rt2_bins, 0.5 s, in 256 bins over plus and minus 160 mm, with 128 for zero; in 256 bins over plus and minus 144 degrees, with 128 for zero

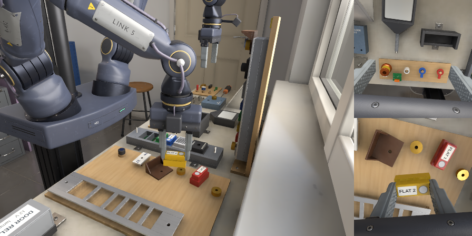R 525 -179 853, 0 0 -100, 95 30 0, 47. L 461 244 1003, 0 0 -100, 0 -100 0, 110. Base. Camera 721 -601 1149, -38 83 -40, 90 43 3

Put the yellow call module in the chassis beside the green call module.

0 73 184 128 128 128 87 169 128 128 128 128 128 128 0 128 128 128
